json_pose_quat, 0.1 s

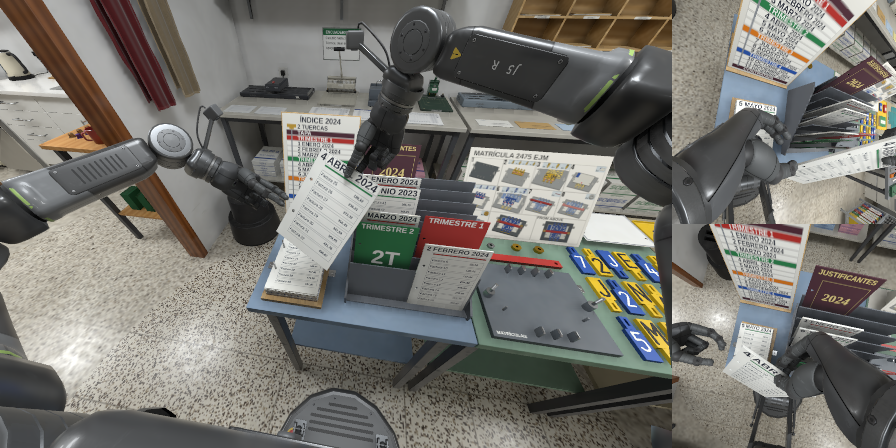R 464 39 355, -50 47 -73, 77 -15 -63, 0, tips 16 39 124, 25 52 126, 7 52 125, -10 43 56, -22 41 51. L 459 204 274, -31 -90 -31, -72 1 70, 33, tips 15 -23 125, 24 -71 125, 6 -71 125, -10 -40 66, -21 -39 59. Base. Head 8 45. Camera 74 14 601, 70 10 -71, 14 -99 0
{"right": {"position": [0.464, 0.039, 0.355], "rotation": [0.361, -0.755, -0.542, 0.074], "gripper": 0.000, "thumb": [0.016, 0.039, 0.124], "index": [0.025, 0.052, 0.126], "middle": [0.007, 0.052, 0.125], "ring": [-0.010, 0.043, 0.056], "little": [-0.022, 0.041, 0.051]}, "left": {"position": [0.459, 0.204, 0.274], "rotation": [0.575, 0.694, -0.416, 0.122], "gripper": 0.033, "thumb": [0.015, -0.023, 0.125], "index": [0.024, -0.071, 0.125], "middle": [0.006, -0.071, 0.125], "ring": [-0.010, -0.040, 0.066], "little": [-0.021, -0.039, 0.059]}, "base": [0.000, 0.000, 0.000], "head": [0.141, 0.786]}

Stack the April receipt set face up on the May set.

{"right": {"position": [0.462, 0.043, 0.353], "rotation": [0.372, -0.753, -0.537, 0.074], "thumb": [0.018, 0.061, 0.115], "index": [0.021, 0.042, 0.121], "middle": [0.005, 0.041, 0.120], "ring": [-0.010, 0.042, 0.056], "little": [-0.021, 0.041, 0.051]}, "left": {"position": [0.458, 0.188, 0.297], "rotation": [0.579, 0.648, -0.476, 0.137], "thumb": [0.015, -0.022, 0.124], "middle": [0.007, -0.072, 0.125], "ring": [-0.010, -0.041, 0.065]}}
